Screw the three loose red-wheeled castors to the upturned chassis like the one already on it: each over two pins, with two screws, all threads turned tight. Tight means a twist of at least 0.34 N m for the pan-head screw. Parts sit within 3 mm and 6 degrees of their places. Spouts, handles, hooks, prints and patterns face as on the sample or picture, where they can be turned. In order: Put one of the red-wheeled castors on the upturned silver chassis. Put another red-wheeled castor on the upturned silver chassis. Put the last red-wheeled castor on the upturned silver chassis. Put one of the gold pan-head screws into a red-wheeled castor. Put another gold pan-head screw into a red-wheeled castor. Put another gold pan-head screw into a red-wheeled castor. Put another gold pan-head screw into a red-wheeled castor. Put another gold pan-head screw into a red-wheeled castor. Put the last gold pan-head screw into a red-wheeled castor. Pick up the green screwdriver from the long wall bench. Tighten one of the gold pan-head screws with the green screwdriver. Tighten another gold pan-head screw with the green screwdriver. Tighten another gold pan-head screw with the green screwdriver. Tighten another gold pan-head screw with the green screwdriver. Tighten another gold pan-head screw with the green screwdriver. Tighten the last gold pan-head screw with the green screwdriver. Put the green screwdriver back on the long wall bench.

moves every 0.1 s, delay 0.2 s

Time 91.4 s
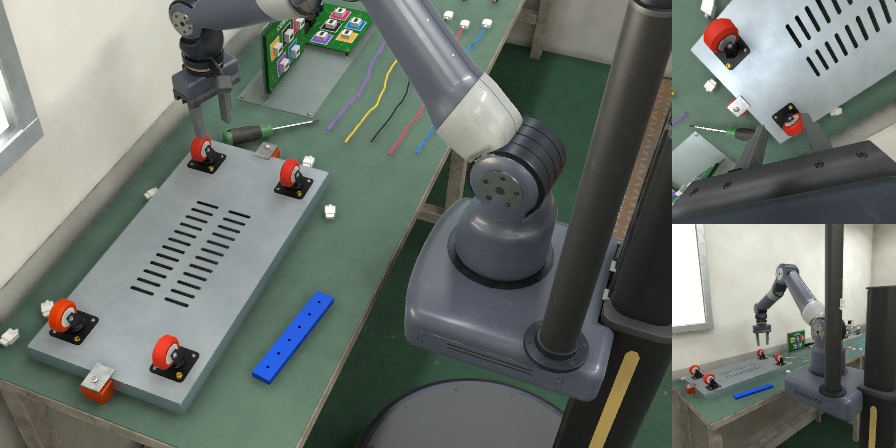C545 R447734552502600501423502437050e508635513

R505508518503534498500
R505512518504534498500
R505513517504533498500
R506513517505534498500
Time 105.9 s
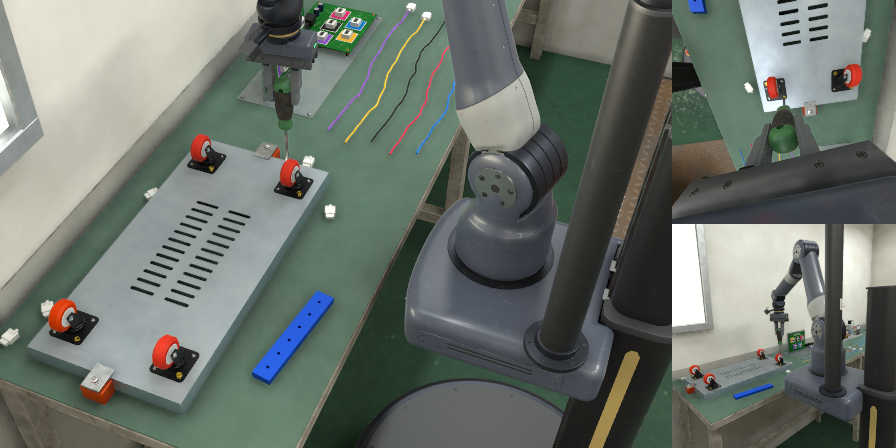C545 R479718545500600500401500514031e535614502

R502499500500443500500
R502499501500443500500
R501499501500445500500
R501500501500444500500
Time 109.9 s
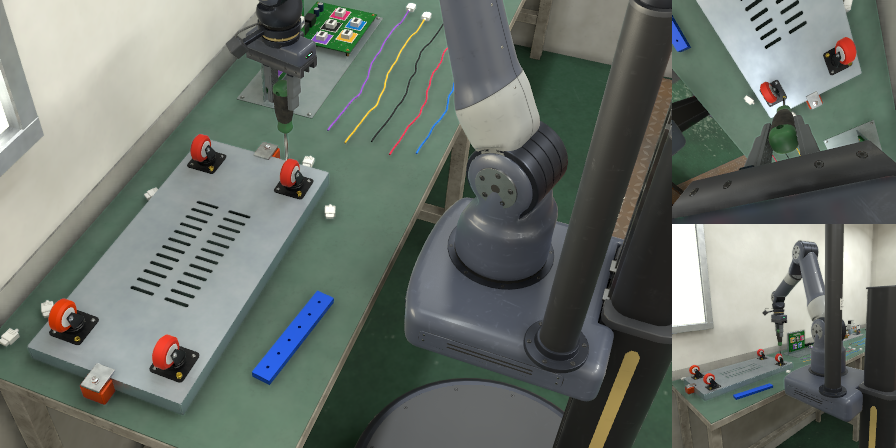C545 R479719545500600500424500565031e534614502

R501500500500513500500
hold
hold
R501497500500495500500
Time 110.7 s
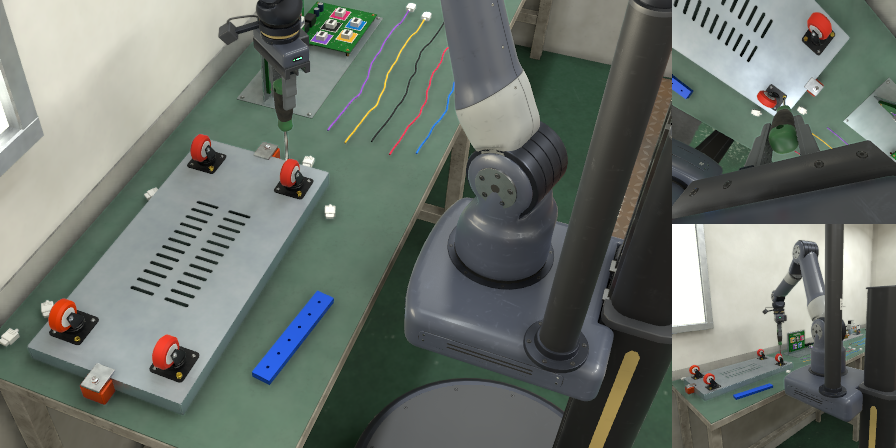C545 R479718545500600500436500577031e534614502

R501500500500444500500
R502500500500444500500
R502499500500444500500
R502499500500443500500
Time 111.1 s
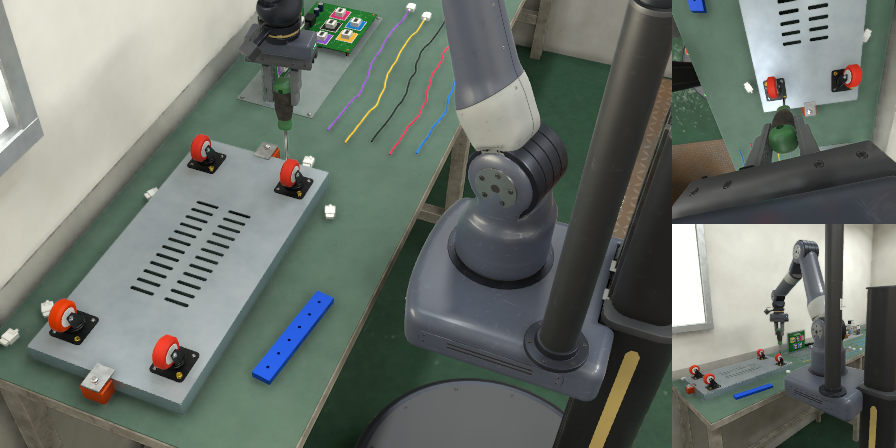C545 R479718545500600500401500514031e534614502

R501499500500444500500
R501499500500443500500
R501499501500443500500
R502500501500443500500
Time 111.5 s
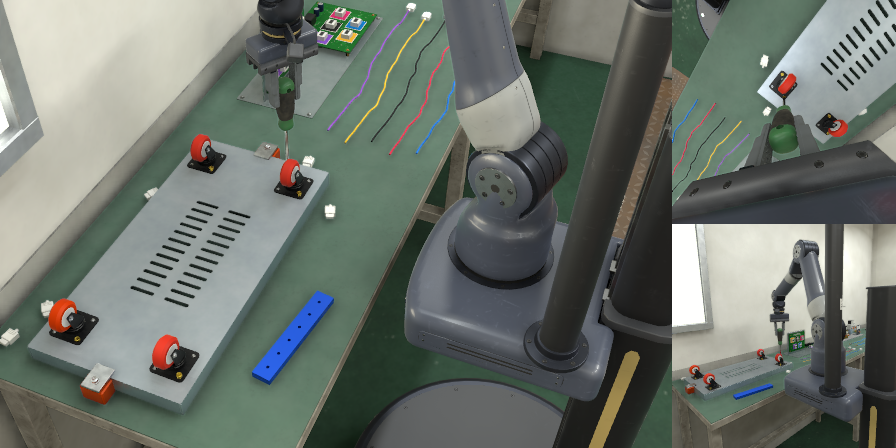C545 R479718545500600500432500427031e535614502

R501500501500444500500
R501499501500443500500
R501499501500444500500
R500500500500443500500
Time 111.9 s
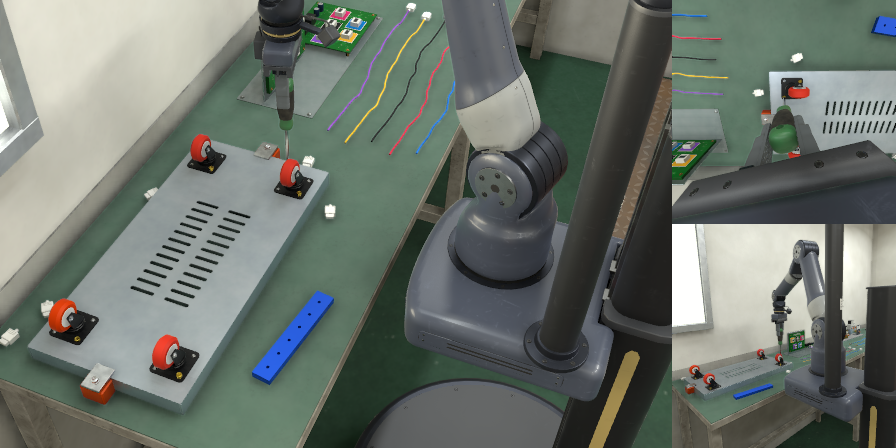C545 R480718546500600499500499400031e535614502

R500500500500443500500
R500499501500443500500
R500499501500443501500
R500499500500443501500
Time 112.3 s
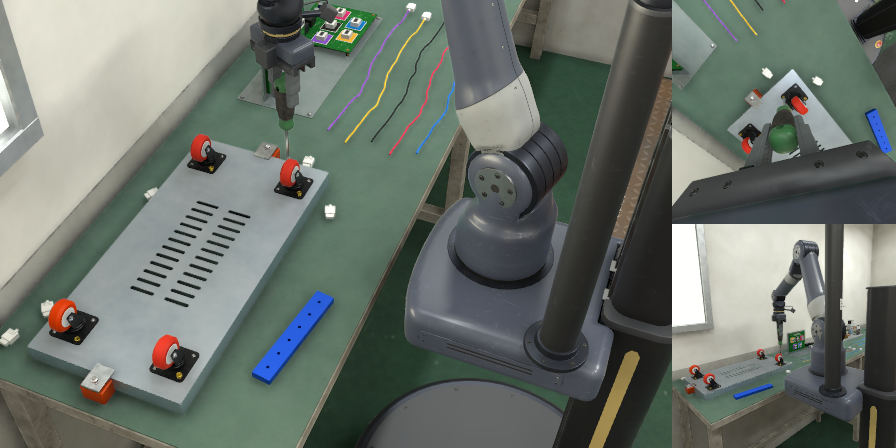C545 R479718546501600499575499434031e534614502

R500499500501444500500
R500499500501444500500
R500500499500447500500
R500503499500466500500
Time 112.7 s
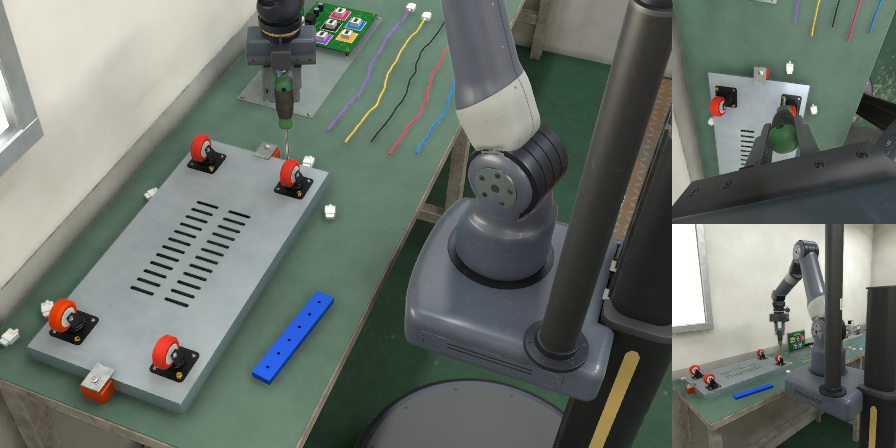C545 R479718546500600500597500523031e534614502

R500506500500492500500
R501505500500522500500
R502501500500546500500
R502501500500557500500
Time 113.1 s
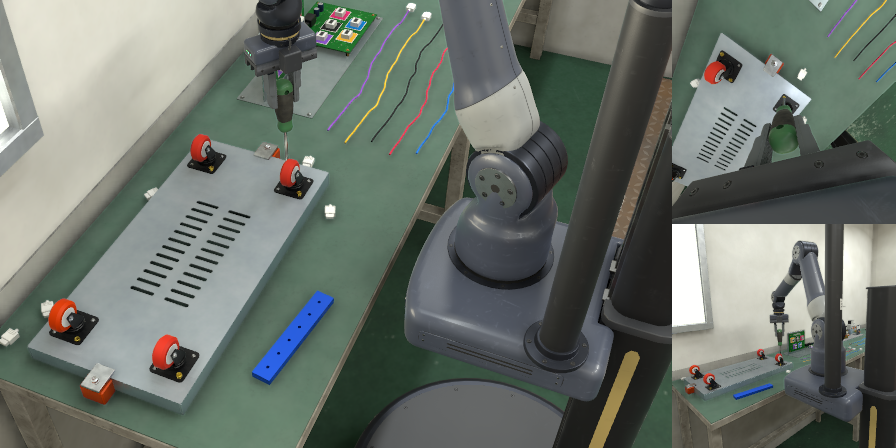C545 R479719546500600500589500546031e534615503

R502501500500558500500
R502501500500558500500
R502501500500558500500
R502501500500558500500
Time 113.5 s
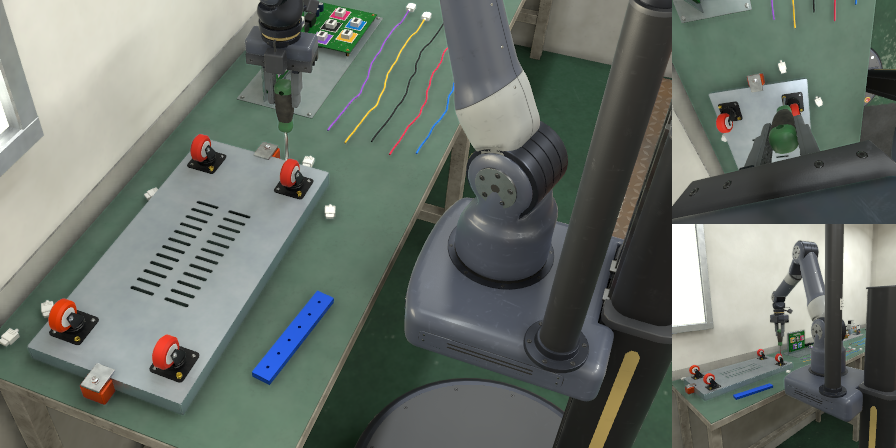C545 R479719546500600500589500455031e534614503

R501501499500558500500
R501501499500559500500
R501501499500558500500
R501501499500557500500
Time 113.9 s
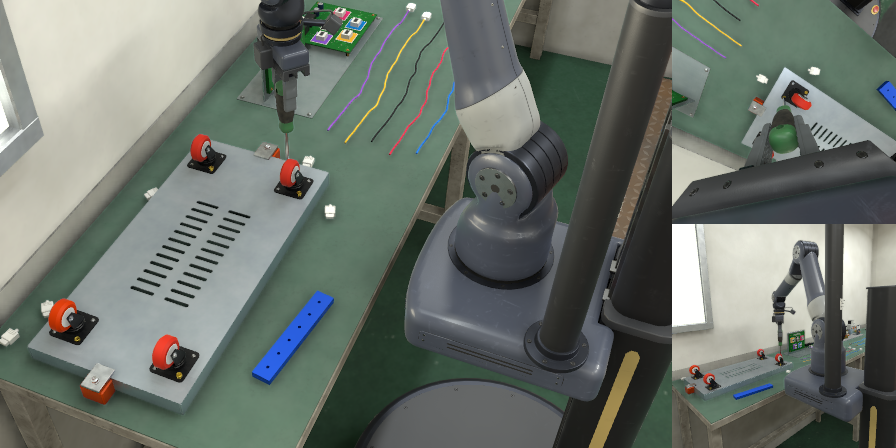C545 R479720546500600500533500406031e534614502

R501501499500558500500
R501501499500559500500
R500501499500558500500
R500501500500558500500
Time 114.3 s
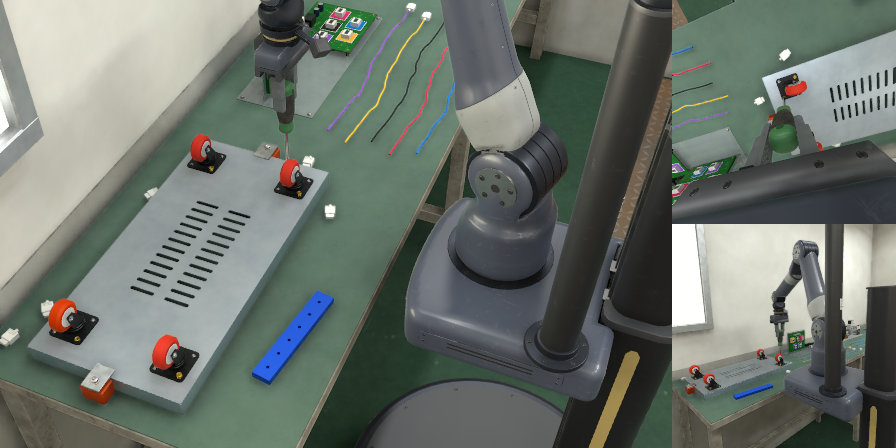C545 R479720545500600500441500419031e534614502

R500501500500557500500
R500501500500558500500
R500501500500559500500
R500501500500559500500
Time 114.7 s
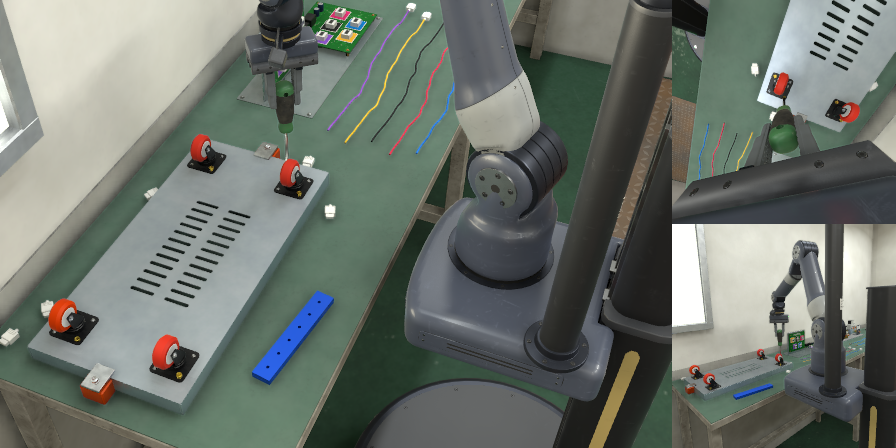C545 R479720545500600500400500493031e534614502

R500501500500558500500
R500501500500557500500
R501501500500554500500
R501501500500535500500
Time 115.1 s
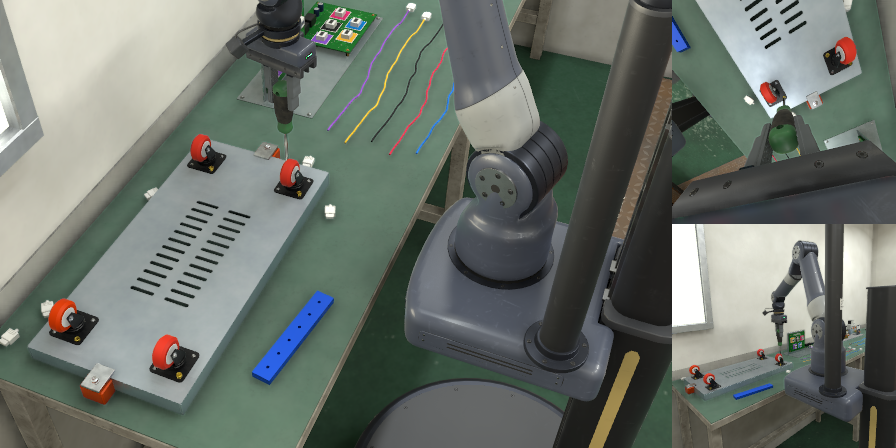C545 R479720545500600500423500564031e534615502

hold
hold
hold
R501497500500495500500
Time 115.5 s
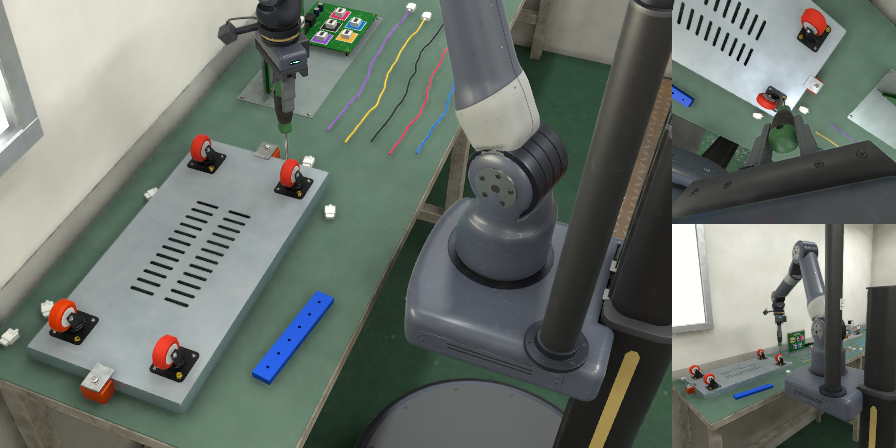C545 R479720545500600500455500590031e534615502

R501494500500487500500
R501494500500470500500
R501497499500453500500
R501499499500445500500
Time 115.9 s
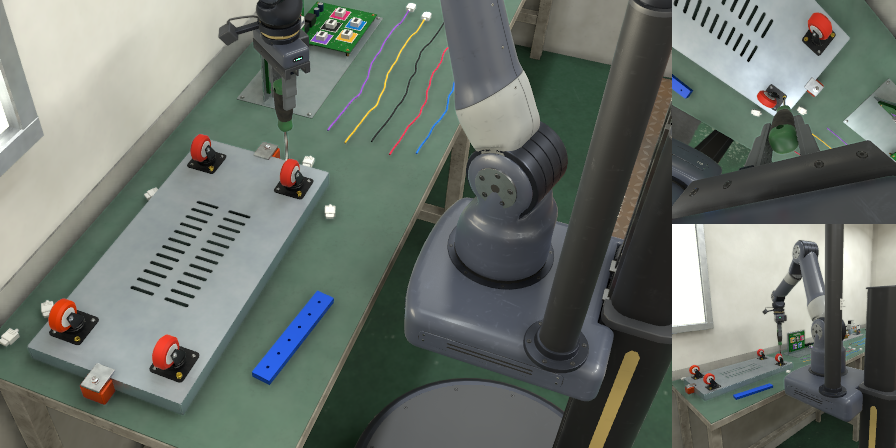C545 R479718545500600500443500582031e534614502

R501500499500443500500
R502499500500444500500
R502499500500444500500
R502499500500444500500
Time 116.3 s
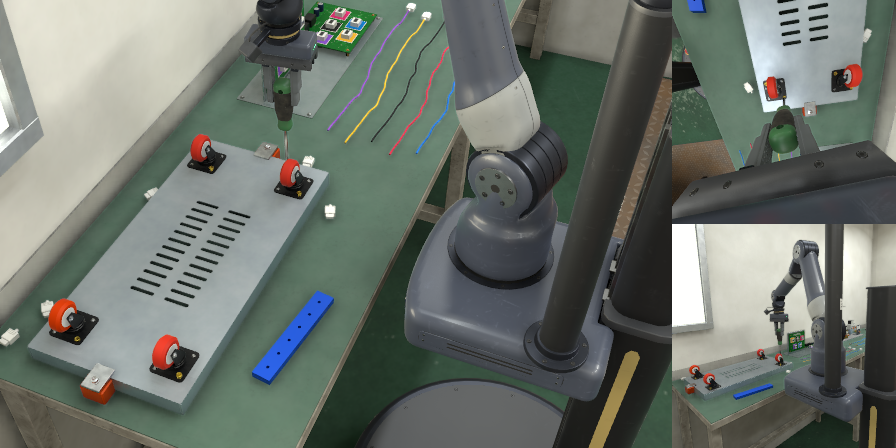C545 R479718545500600500401500514031e534614502

R501500500500444500500
R501500500500443500500
R501499501500444500500
R502499501500444500500
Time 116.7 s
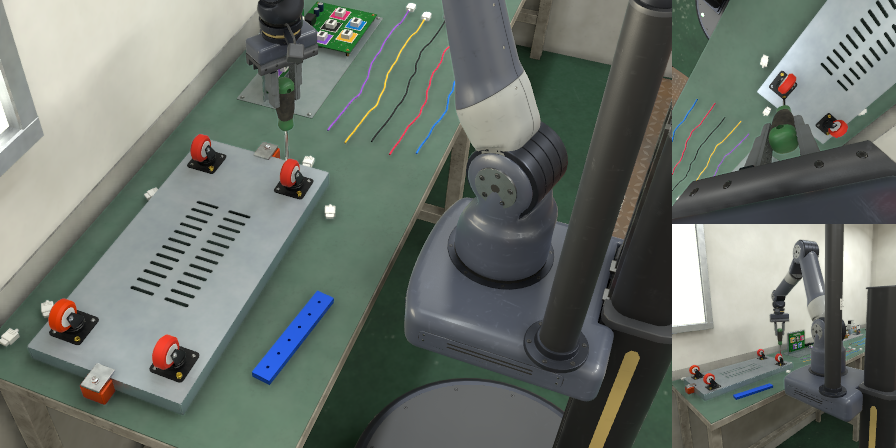C545 R479718545500600500425500434031e535614502

R502500501500443500500
R501500501500443500500
R500499501500443500500
R500499500501444500500
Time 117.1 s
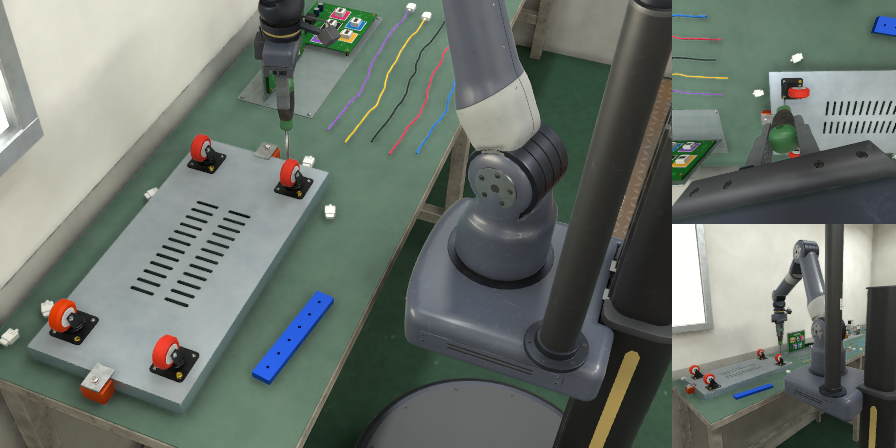C545 R480718546500600499500499400031e535614502

R500499500501443500500
R500499500500443500500
R500500501500443500500
R500500501500444500500
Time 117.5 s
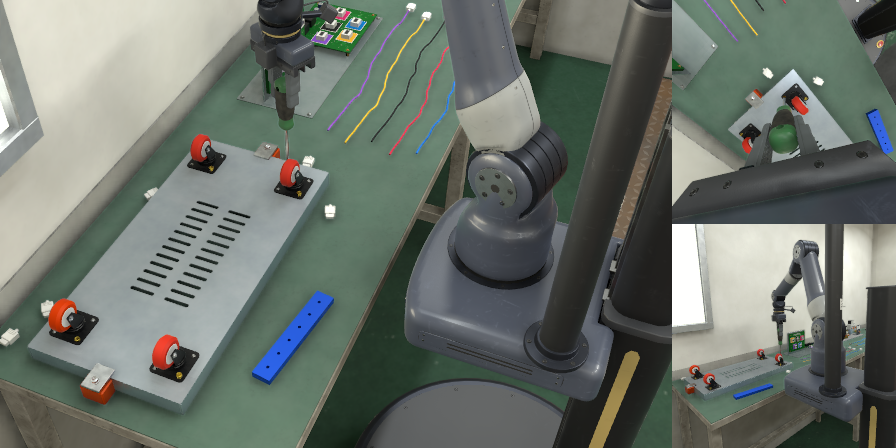C545 R479718546500600500575500434031e534614502

R500499500500444500500
R500499500500444500500
R500499499500448500500
R500499499500467500500
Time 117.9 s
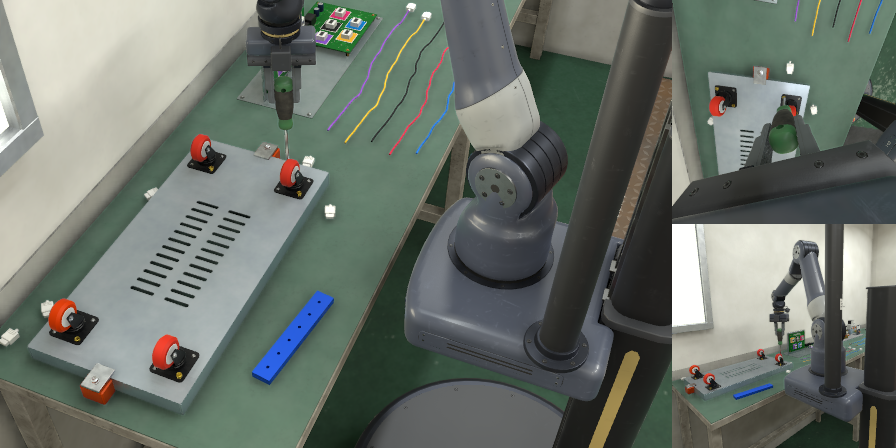C545 R479718546500600500597500524031e534614502

R501499500500488500500
hold
hold
R500503500
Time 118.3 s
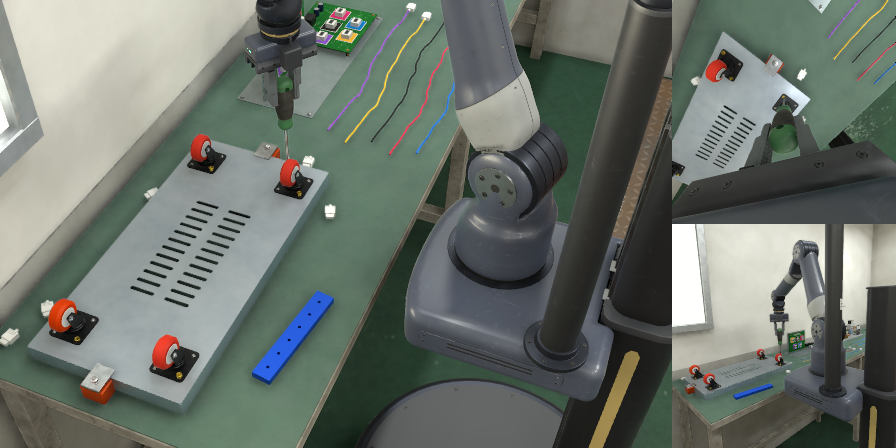C545 R479718546500600500586500552031e534614502

R500506500500504500500
R501505500500523500500
R502502500500544500500
R502501500500554500500
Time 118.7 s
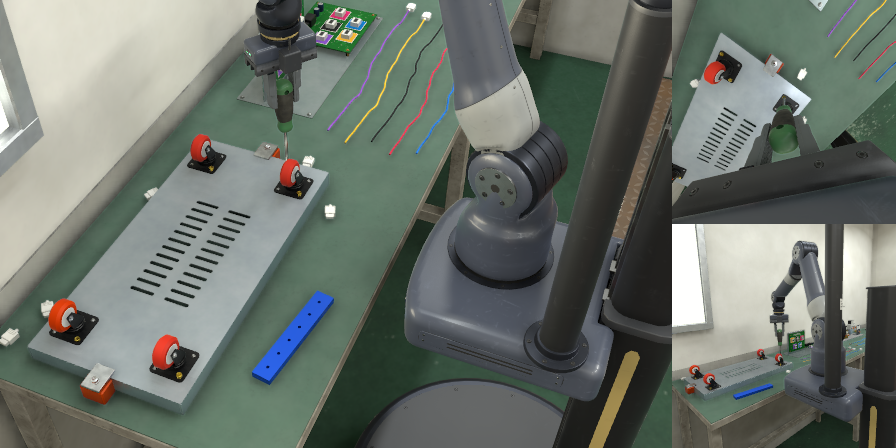C545 R479720546500600500592500538031e533615503

R502501500500556500500
R502501500500556500500
R502501499500557500500
R501501499500557500500
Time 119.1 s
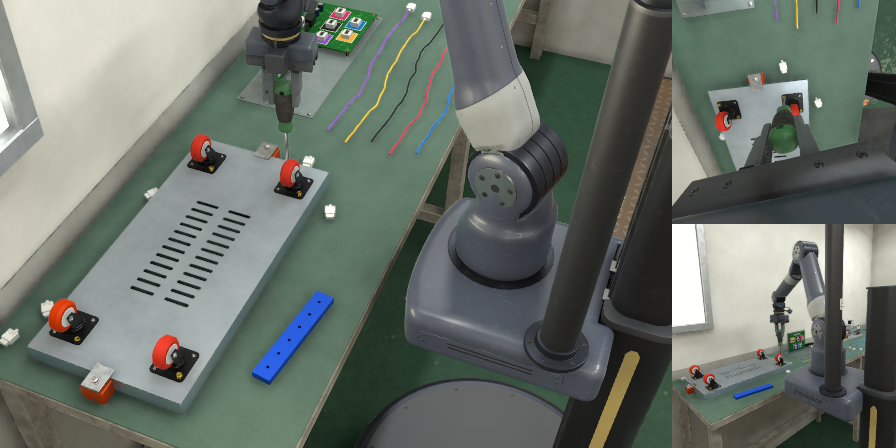C545 R479720546500600500595500469031e534615503

R501501499500555500500
R501501499500556500500
R501501499500557500500
R501501499500556500500
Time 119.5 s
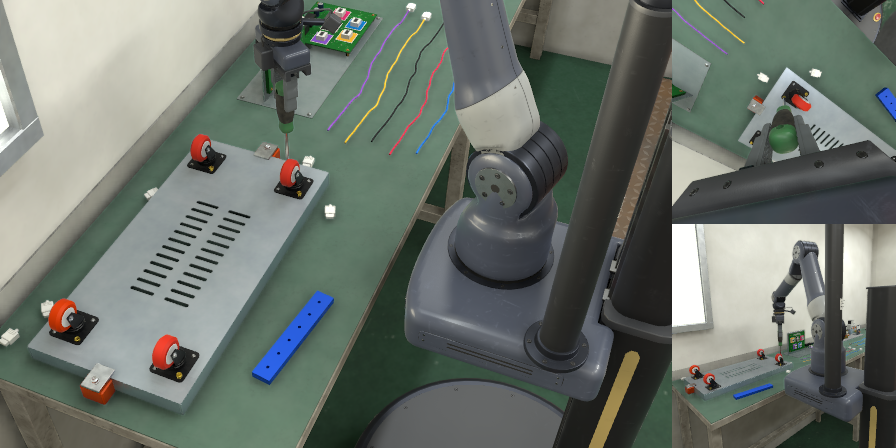C545 R479720546500600500540500408031e534614502

R501501499500556500500
R501501499500556500500
R501501499500557500500
R500501499500557500500
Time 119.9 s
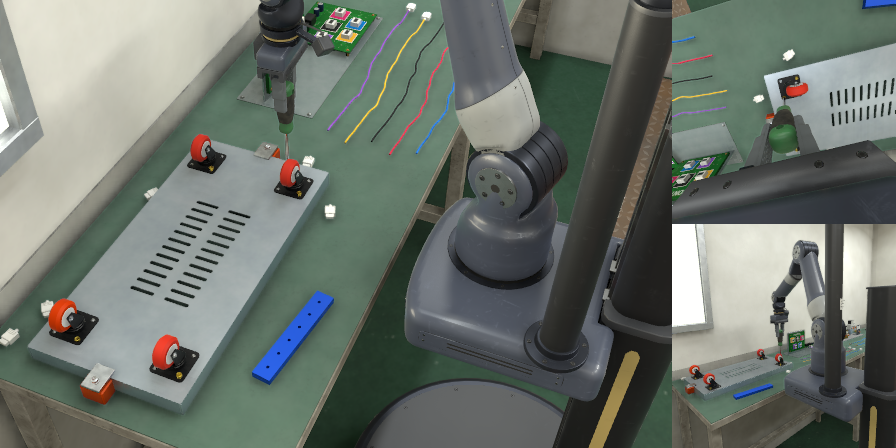C545 R479720545500600500458500409031e534614502

R500501500500556500500
R500501500500555500500
R500501500500555500500
R500501500500548500500
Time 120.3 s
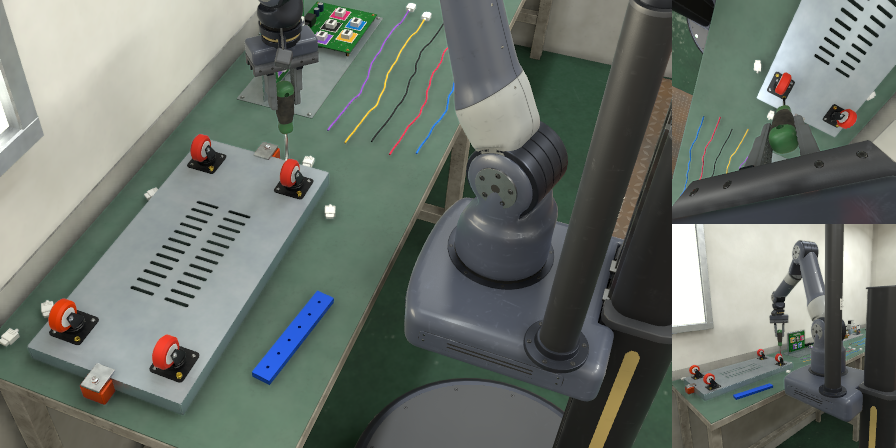C545 R479720545500600500404500471031e534614502

R501501500500539500500
R501501500500532500500
R501501500500528500500
R500501500500526500500
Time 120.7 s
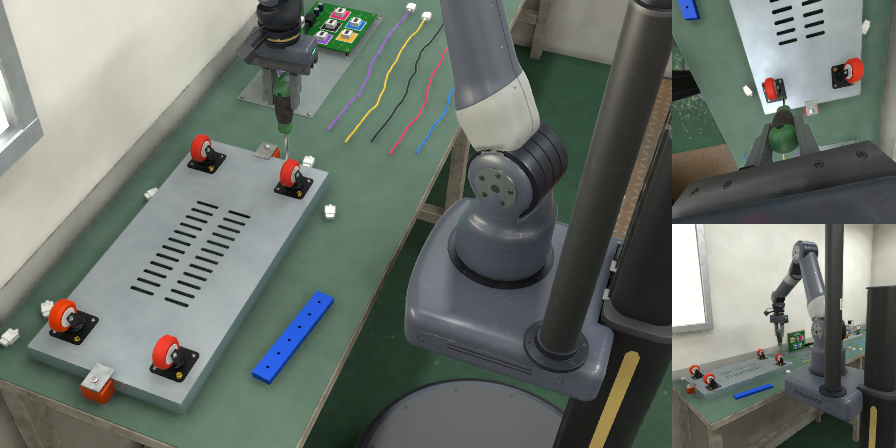C545 R479720545500600500407500537031e534615502

R500501500500526500500
R501501500500525500500
R501501500500525500500
R501501500500526500500
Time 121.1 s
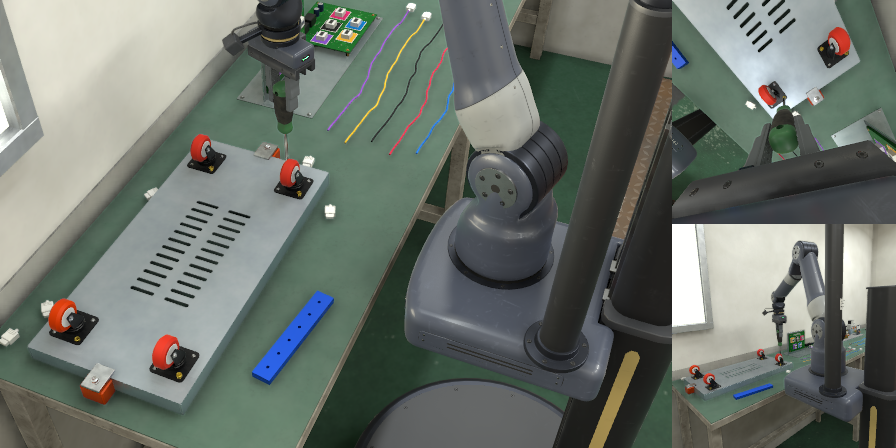C545 R479720545500600500429500570031e533615502

R500501500500525500500
R500501500500525500500
R501501500500526500500
R501501500500526500500
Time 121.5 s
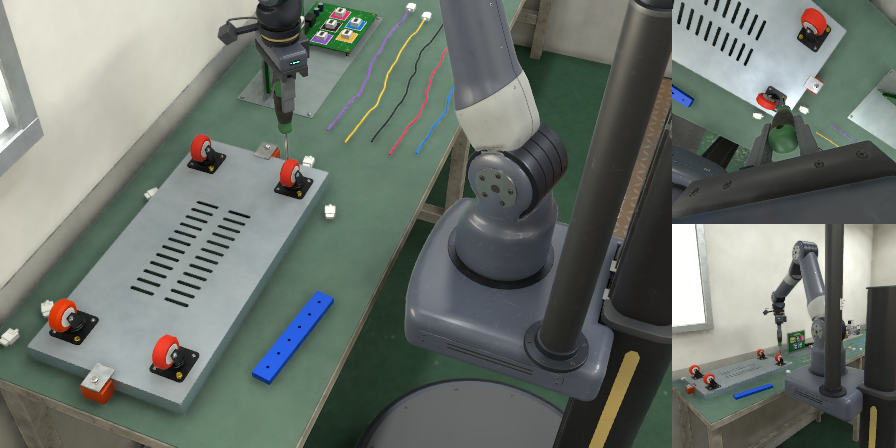C545 R479720545500600500460500592031e533615503

R501501500500524500500
R501501500500515500500
hold
hold
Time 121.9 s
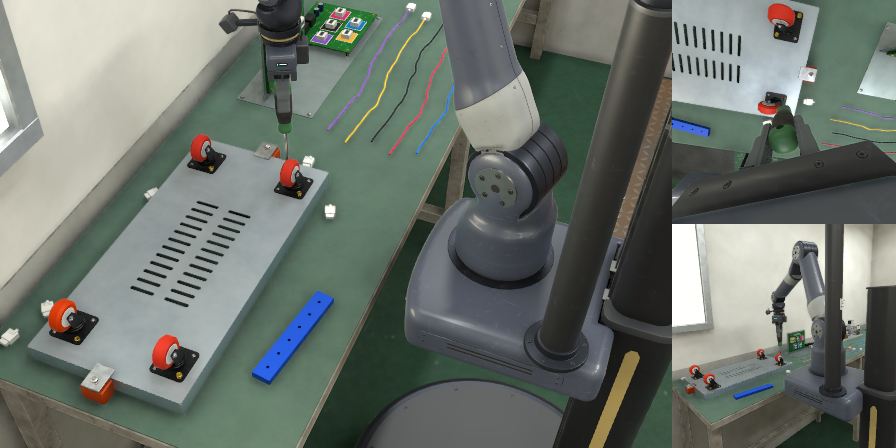C545 R479720546500600500494500600031e533615503

R500497500500495500500
R500494500500487500500
R501494499500469500500
R501497499500453500500
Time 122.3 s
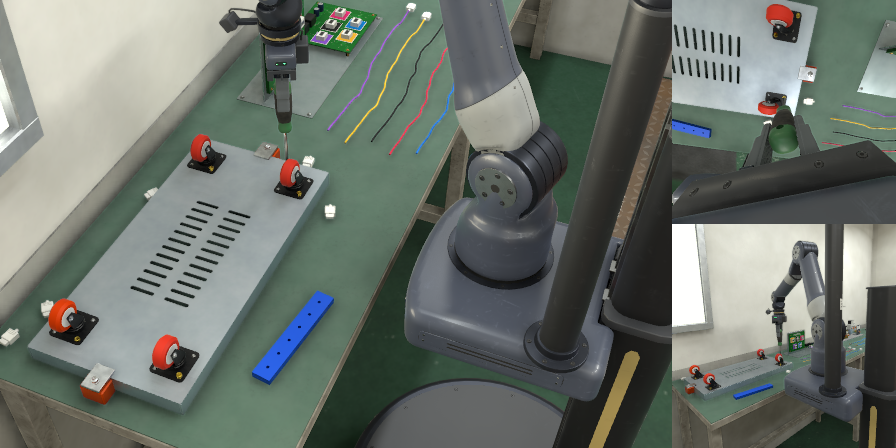C545 R479719546500600500487500599031e534614502

R501499499500445500500
R501500499500444500500
R502500499500443500500
R502499500500443500500
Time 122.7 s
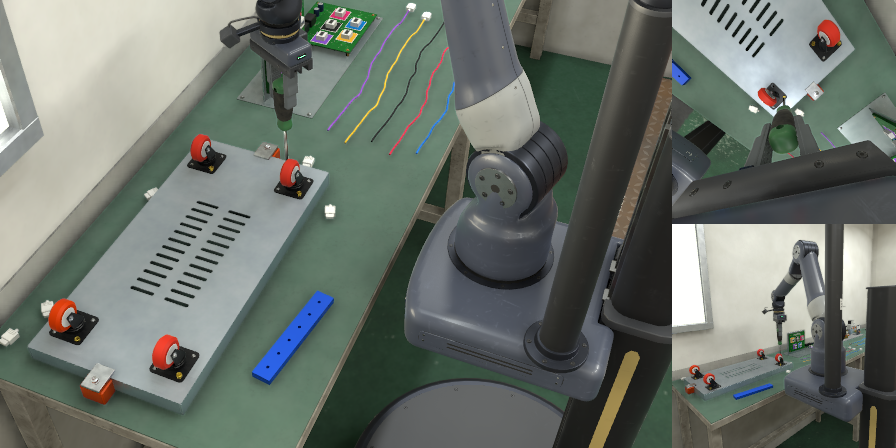C545 R479718545500600500429500570031e534614502

R502499500500443500500
R501499500500444500500
R501500500500444500500
R502500500500444500500
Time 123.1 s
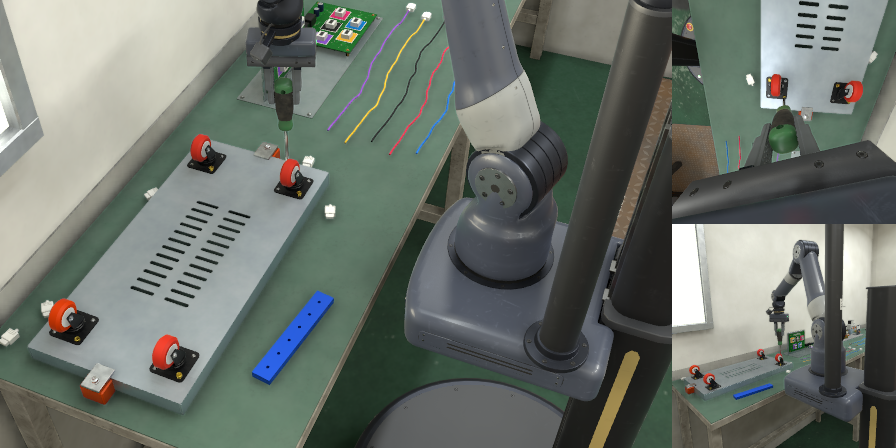C545 R479718545500600500402500482031e534614502

R502499500500443500500
R501499501500443500500
R501499501500443500500
R501500501500443500500
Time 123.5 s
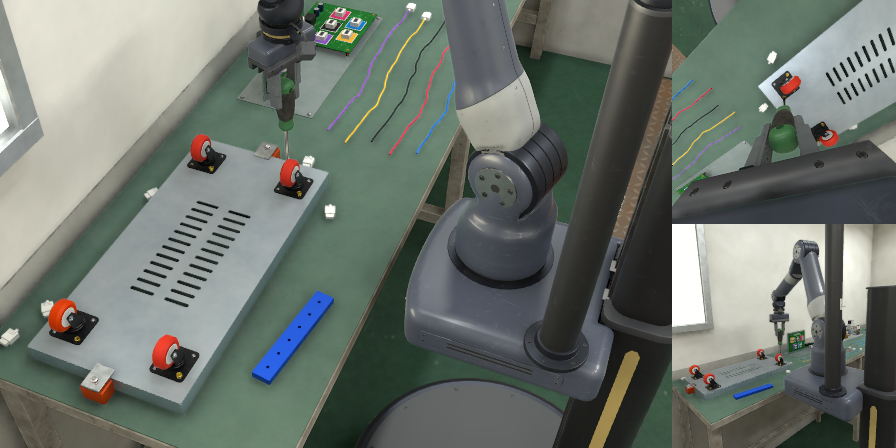C545 R479718545500600500449500414031e534614502

R501499501500444500500
R501499501500444500500
R501500500500444500500
R500500500500444500500
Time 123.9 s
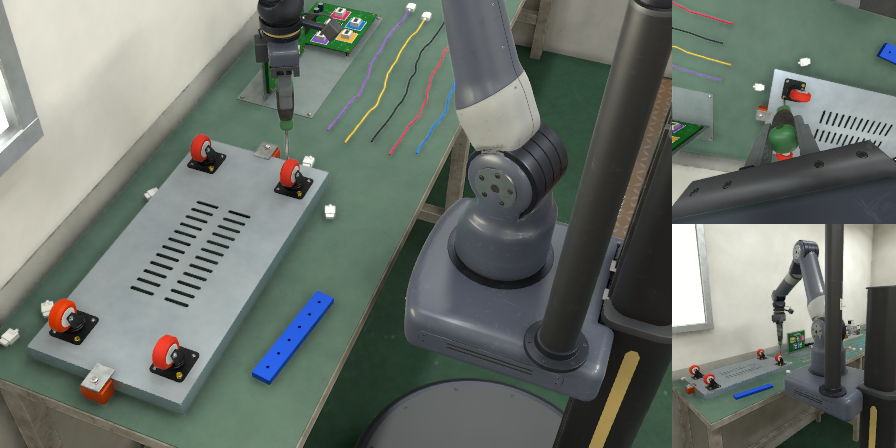C545 R480718546500600499532499405031e534614502

R500499501500444501500
R500499501500444501500
R500499500501443500500
R500500500501446500500
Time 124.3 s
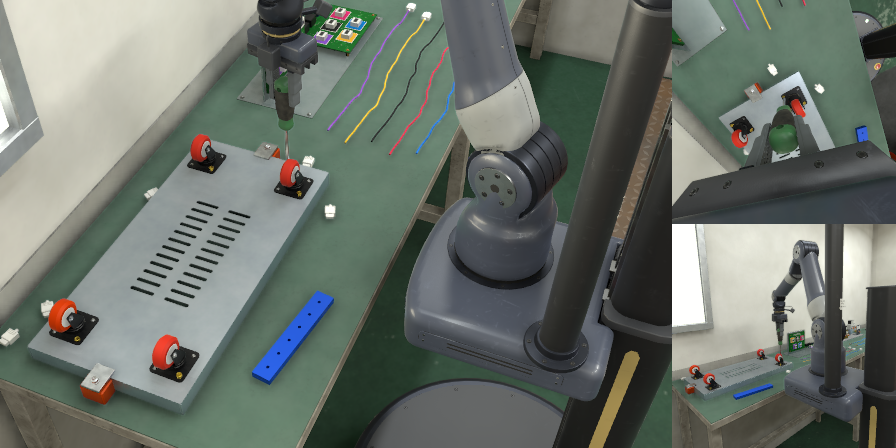C545 R479718546500600499592500461031e534614502

R500499500500467500500
R500499500500489500500
R501499500500498500500
R501500499
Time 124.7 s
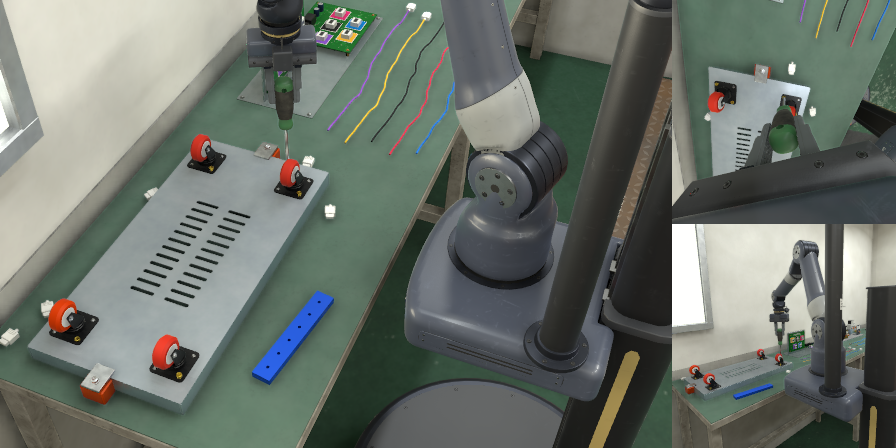C545 R479718546500600500599500511031e534614502

hold
R501503500
R501506500500502500500
R501504500500511500500
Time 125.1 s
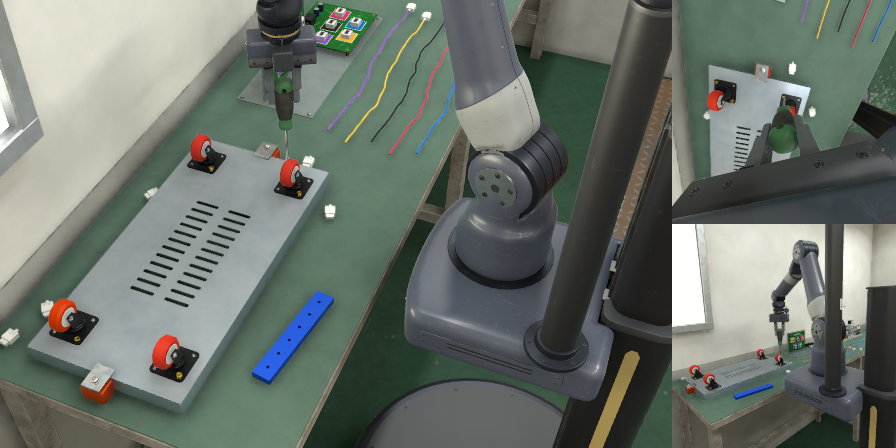C545 R479718546500600500599500512031e534614502

R501501500500520500500
R501501500500524500500
R501501500500525500500
R501501500500526500500
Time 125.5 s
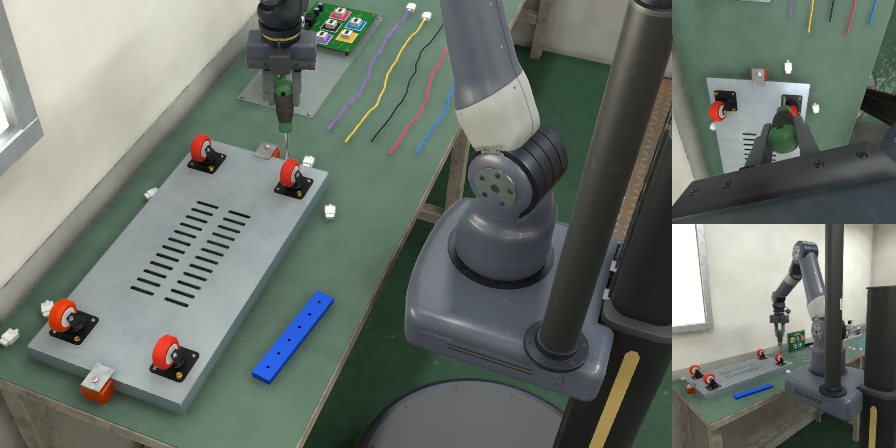C545 R479720546500600500600500492031e534615503

R501501500500526500500
R501501500500525500500
R501501500500526500500
R501501500500526500500
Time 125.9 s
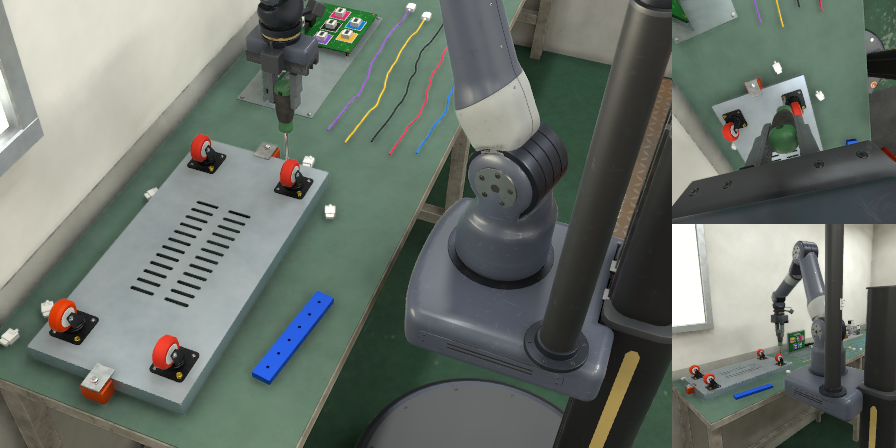C545 R479720546500600500587500451031e534615503

R501501500500525500500
R501501499500525500500
R501501499500525500500
R501501499500525500500
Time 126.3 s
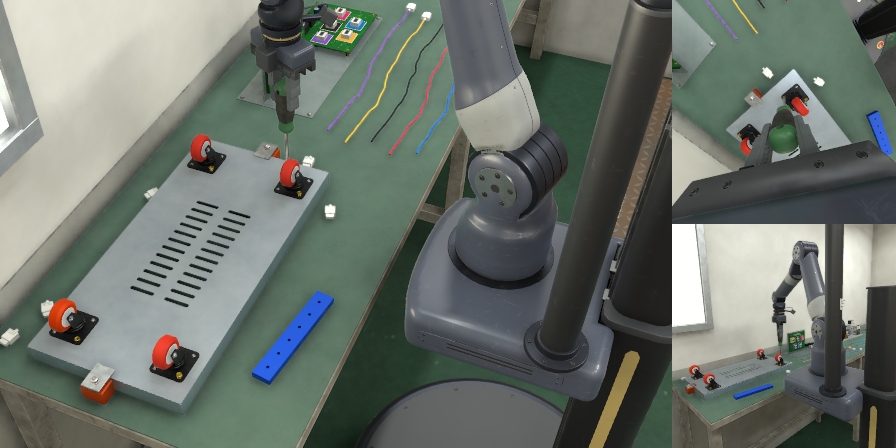C545 R479720546500600500566500425031e534615503

R501501500500525500500
R501501500500525500500
R501501500500525500500
R501501499500526500500
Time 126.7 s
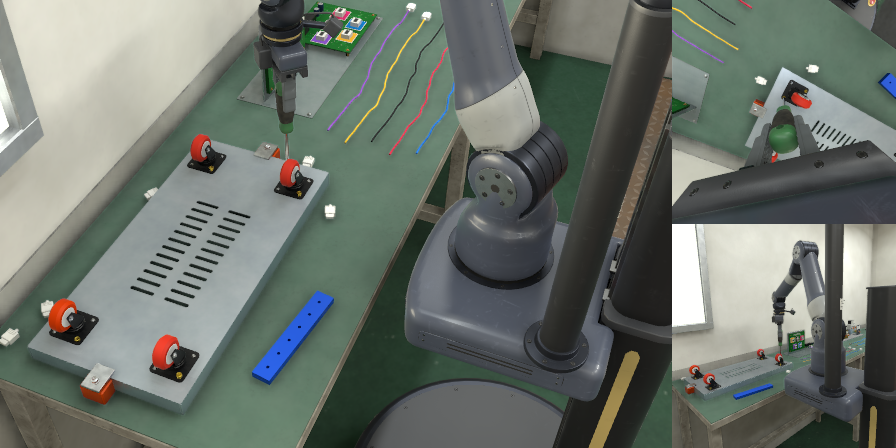C545 R480720546500600500528500404031e534614503

R501501499500525500500
R501501499500525500500
R501501500500526500500
R501501500500525500500
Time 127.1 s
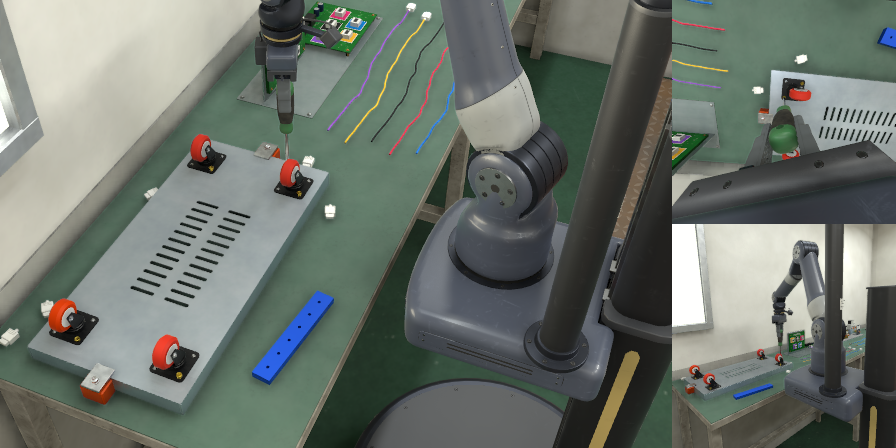C545 R480720546500600500490500401031e534614502

R501501500500525500500
R500501499500525500500
R500501499500525499500
R500501500500526500500
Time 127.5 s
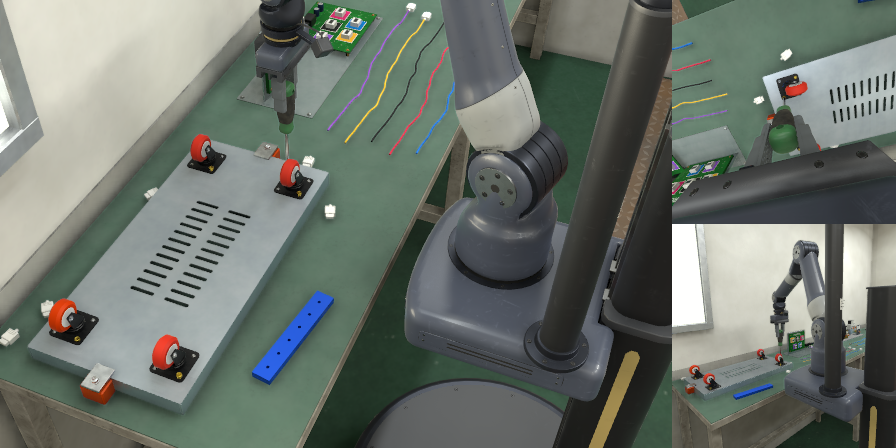C545 R480720545500600500458500409031e534614502

R501501500500526500500
R501501500500526500500
R501501499500525500500
R501501499500525500500
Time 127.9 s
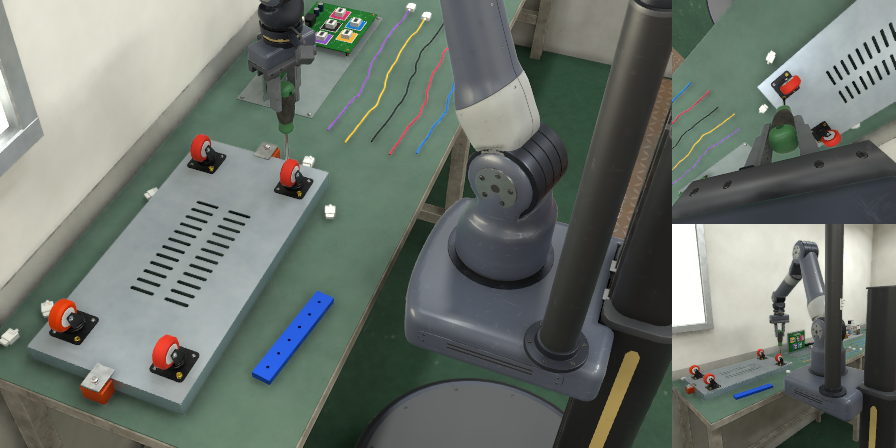C545 R479720545500600500424500436031e534614502

R500501499500525500500
R500501500500525500500
R500501500500525500500
R501501500500526500500
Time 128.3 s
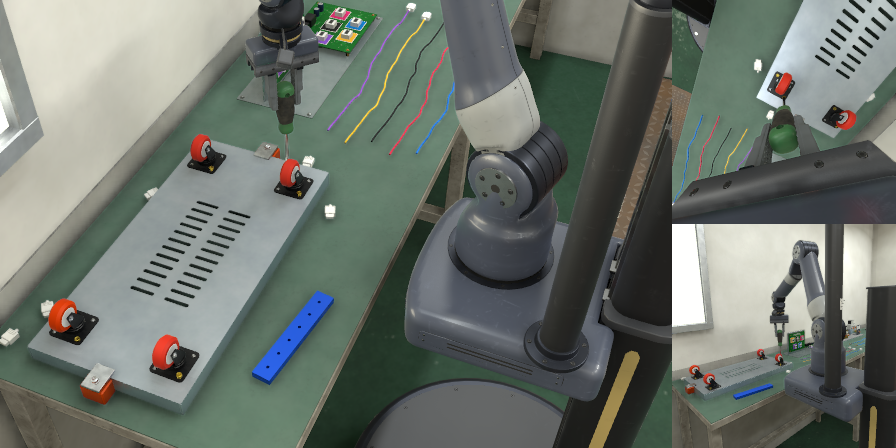C545 R479720545500600500407500464031e534614502

R501501500500526500500
R500501500500525500500
R500501500500525500500
R500501500500525500500
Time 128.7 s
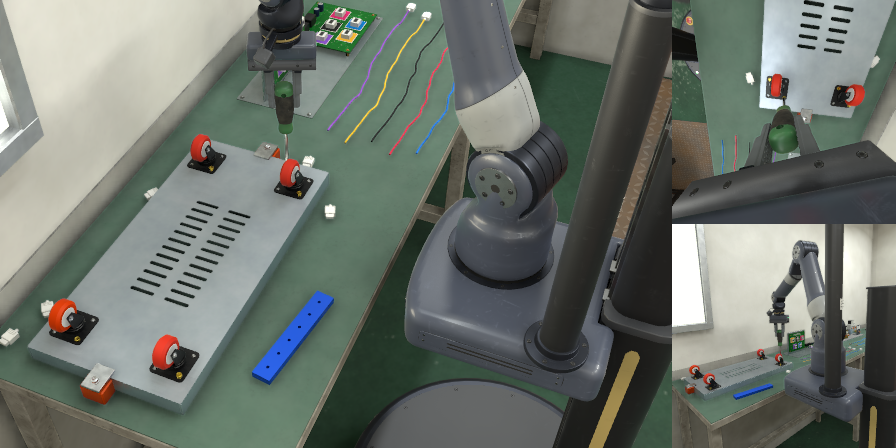C545 R479720545500600500400500507031e534614502

R501501500500525500500
R501501500500525500500
R501501500500526500500
R500501500500525500500
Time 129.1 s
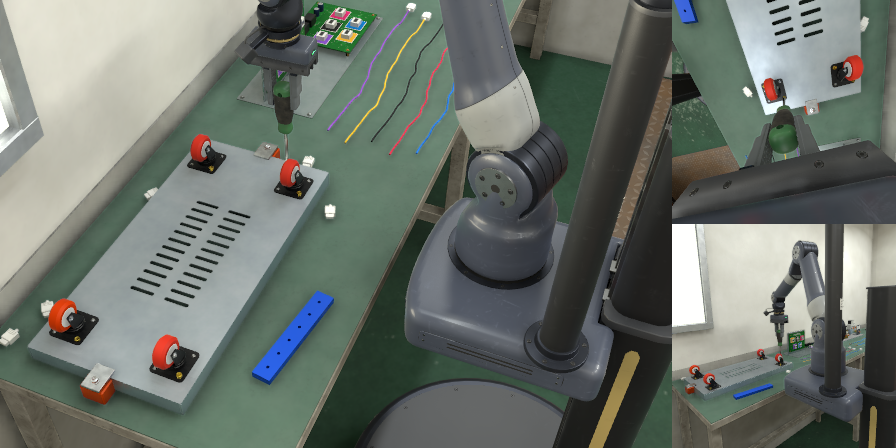C545 R479720545500600500410500543031e534615502

R500501500500526500500
R500501500500526500500
R500501500500525500500
R501501500500525500500
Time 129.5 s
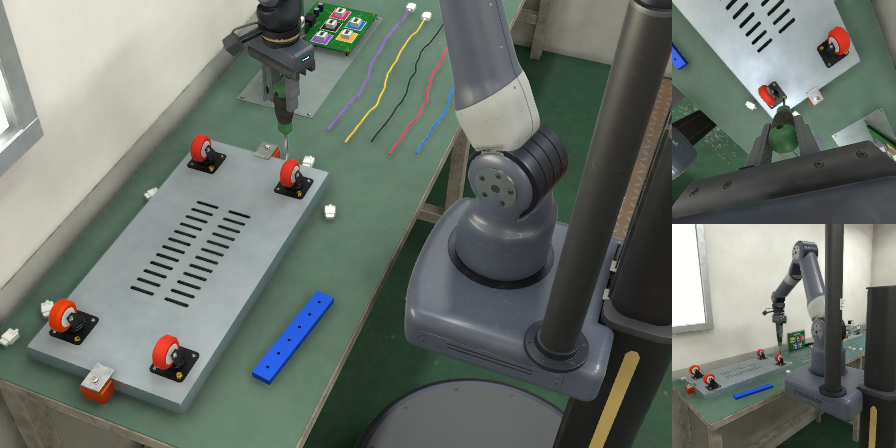C545 R479720545500600500433500574031e533615503

R501501500500523500500
R501501500500515500500
hold
hold
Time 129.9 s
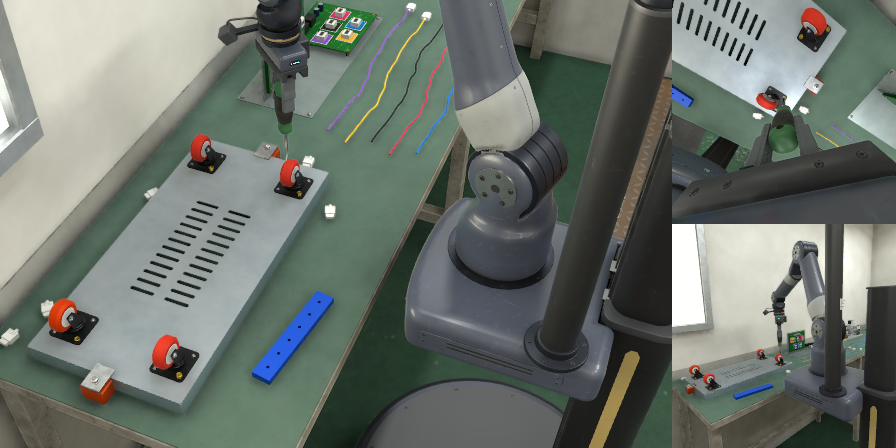C545 R479720545500600500458500591031e533615503

R501497500500495500500
R501494500500487500500
R501494499500469500500
R501497499500453500500
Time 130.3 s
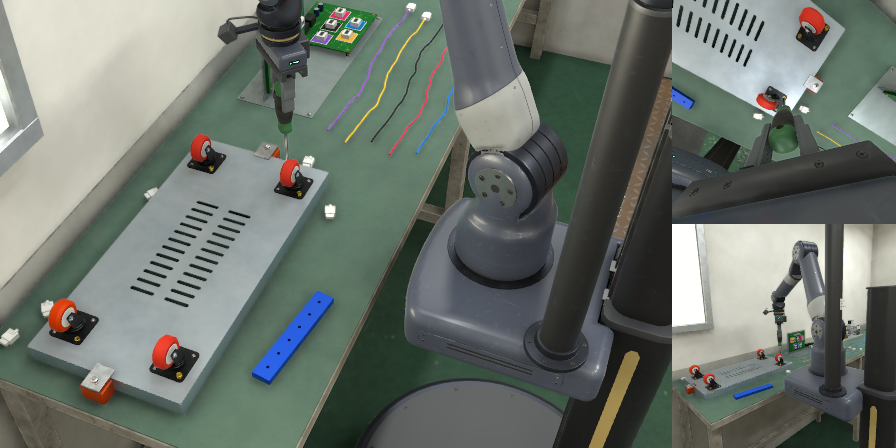C545 R479719545500600500455500589031e534615502

R501499499500446500500
R501500500500443500500
R501500500500443500500
R502499500500444500500
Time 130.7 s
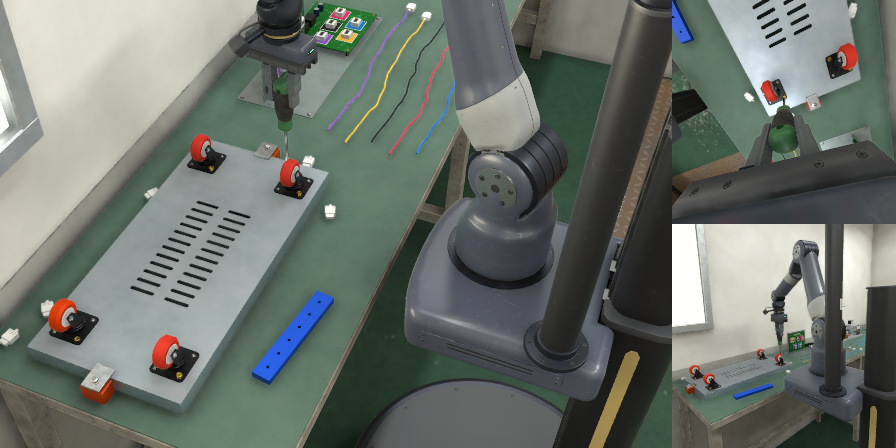C545 R479718545500600500408500539031e534614502

R502499500500443500500
R502499500500443500500
R501500500500443500500
R501500500500443500500
